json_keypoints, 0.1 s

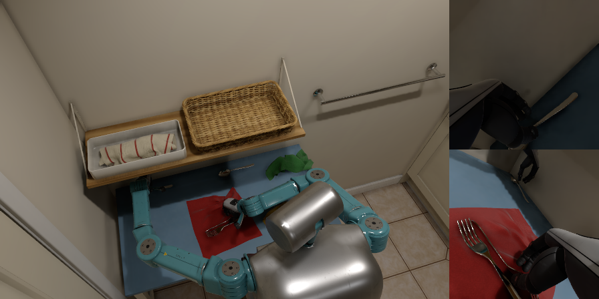R 449 142 26, -3 4 -100, 90 44 0, 14, tips 15 32 124, 21 62 125, 4 61 126. L 690 459 57, 9 0 -100, -99 5 -9, 22, tips 15 -28 124, 22 -65 125, 4 -65 125. Base. Camera -212 324 1386, 59 -15 -79, -29 -96 -3
{"right": {"points": [451.6, 136.9, 146.1, 433.1, 134.5, 26.4, 464.0, 149.4, 26.2], "thumb": [14.8, 32.3, 124.3], "index": [21.2, 61.7, 125.1], "middle": [3.9, 61.3, 125.5]}, "left": {"points": [678.8, 459.2, 176.9, 668.7, 460.2, 55.5, 710.4, 458.1, 59.3], "thumb": [15.2, -28.2, 124.0], "index": [21.5, -65.0, 125.2], "middle": [4.4, -65.2, 125.3]}, "base": [0.0, 0.0, 0.000]}

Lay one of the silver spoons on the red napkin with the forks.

{"right": {"points": [452.1, 136.9, 153.4, 433.3, 134.4, 33.6, 464.6, 149.5, 33.4], "thumb": [14.7, 31.3, 124.3], "index": [21.7, 62.0, 125.1], "middle": [3.9, 61.2, 125.5]}, "left": {"points": [678.9, 459.1, 176.9, 668.6, 460.1, 55.5, 710.5, 458.0, 59.3], "thumb": [15.2, -28.0, 124.0], "index": [21.5, -65.1, 125.2], "middle": [4.5, -64.8, 125.2]}, "base": [-0.1, 0.0, 0.000]}
